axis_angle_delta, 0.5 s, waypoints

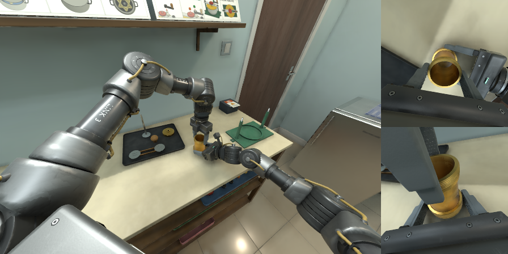R 616 179 17, 32 83 -46, 93 -36 0, 74. L 618 185 85, 0 0 -100, -40 -92 0, 66. Base. Camera 130 34 554, 73 31 -61, 39 -92 0

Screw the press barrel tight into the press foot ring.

right position: 0.0 0.0 0.0; rotation: 0.82 -0.57 0.11 0.1; gripper: 6.2
left position: 0.1 -0.1 0.0; rotation: -0.01 -0.01 -1.00 53.5; gripper: 5.6
